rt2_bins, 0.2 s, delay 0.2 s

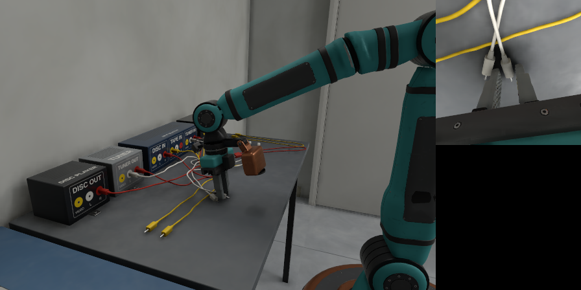R 534 22 817, -18 6 -98, -29 -96 0, 22. Camera 361 769 1198, 24 -93 -29, -97 -25 1

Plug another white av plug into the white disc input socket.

0 128 128 128 128 128 128 205
